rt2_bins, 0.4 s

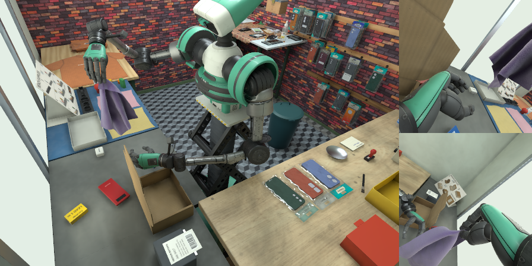R 494 -132 454, 18 26 -95, 31 90 30, 0, tips 13 37 125, 20 49 125, 4 49 125, -12 47 122, -28 49 110. L 437 -34 128, 6 -97 -25, -100 -3 -9, 40, tips 15 -19 124, 21 -74 126, 4 -74 125, -12 -75 122, -27 -77 109. Base. Camera 625 765 869, -42 -65 -63, -84 53 2

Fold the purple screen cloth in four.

0 128 128 128 128 128 128 255 128 128 128 128 128 128 128 128 128 128 128 128 128 128 128 128 128 128 128 128 128 149 128 128 128 128 128 128 128 128 128 128 128 128 128 128 128 128 128 128
